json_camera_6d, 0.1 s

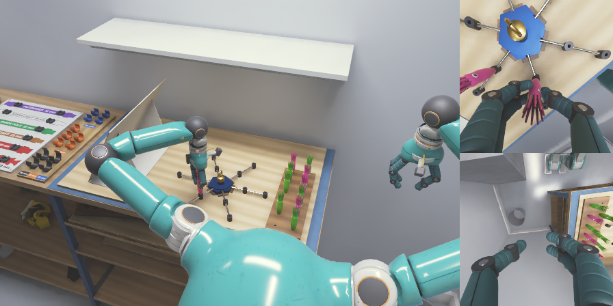R 460 76 966, 6 70 72, -92 -23 30, 31, tips 0 -25 145, 12 24 147, -12 23 147. L -105 104 1325, -1 79 62, 35 58 -73, 9, tips 0 14 144, 12 -13 146, -12 -12 146. Base. Camera 975, 0 -80 -60
{"right": {"position": [0.460, 0.076, 0.966], "rotation": [-0.376, 0.679, -0.630, -0.925, -0.234, 0.300], "gripper": 0.031, "thumb": [0.000, -0.025, 0.145], "index": [0.012, 0.024, 0.147], "middle": [-0.012, 0.023, 0.147]}, "left": {"position": [-0.105, 0.104, 1.325], "rotation": [0.937, -0.210, 0.277, 0.348, 0.583, -0.735], "gripper": 0.009, "thumb": [0.000, 0.014, 0.144], "index": [0.012, -0.013, 0.146], "middle": [-0.012, -0.012, 0.146]}, "base": [0.000, 0.000, 0.000]}

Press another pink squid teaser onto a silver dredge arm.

{"right": {"position": [0.460, 0.076, 0.966], "rotation": [-0.376, 0.679, -0.630, -0.925, -0.234, 0.300], "gripper": 0.031, "thumb": [0.000, -0.024, 0.146], "index": [0.012, 0.024, 0.147], "middle": [-0.012, 0.023, 0.147]}, "left": {"position": [-0.105, 0.107, 1.327], "rotation": [0.937, -0.211, 0.277, 0.348, 0.583, -0.734], "gripper": 0.000, "thumb": [0.000, -0.019, 0.124], "index": [0.012, 0.013, 0.132], "middle": [-0.012, 0.016, 0.132]}, "base": [0.000, 0.000, 0.000]}
